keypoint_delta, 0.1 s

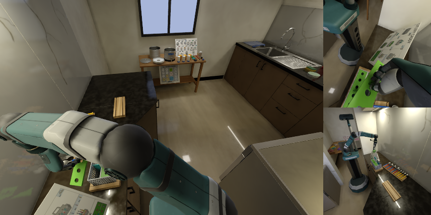R -348 503 233, 24 80 56, -6 58 -81, 3, tips 16 38 125, 24 56 125, 9 55 125. Base. Camera 820, 0 69 72, 100 0 0

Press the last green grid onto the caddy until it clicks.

R494537530493506494497500501t500520493i498490496m497487493
